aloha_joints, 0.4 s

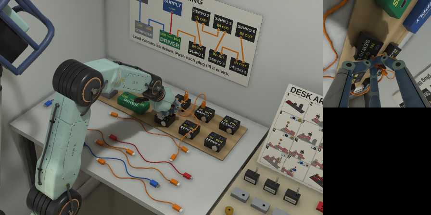R joints 2 2 111 -2 17 1, 563 -26 72, 59 -4 -80, 80 -1 60, 9, tips 0 -13 142, 12 -5 144, -11 -5 144. Torso joints 56. Base. Camera -564 -673 1152, 66 40 -64, 56 -83 5
[0.042, 0.027, 1.937, -0.027, 0.302, 0.013, 0.06, 0.000, -0.013, 0.142, 0.012, -0.005, 0.144, -0.011, -0.005, 0.144, 0.056, 0.000, 0.000, 0.000]

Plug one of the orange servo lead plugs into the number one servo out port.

[0.042, 0.034, 1.940, -0.028, 0.294, 0.014, 0.15, 0.000, -0.002, 0.136, -0.023, -0.012, 0.118, 0.024, -0.013, 0.117, 0.056, 0.000, 0.000, 0.000]
